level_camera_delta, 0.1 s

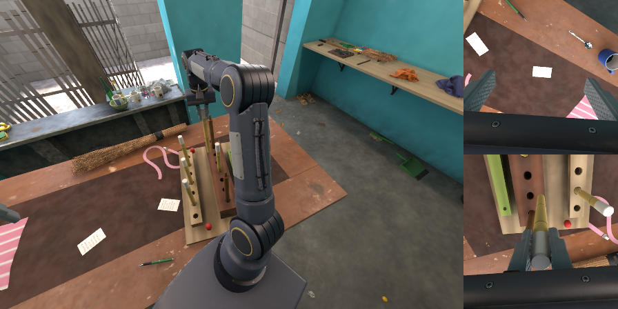R -121 454 594, 0 100 0, -97 0 -26, 19. L -449 313 67, 0 100 0, -66 0 -75, 110. Base. Head -49 50. Camera 831, 0 77 64, 100 0 0

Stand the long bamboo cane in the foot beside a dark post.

R527510507500500500481 L500500500500500500500 B500500500
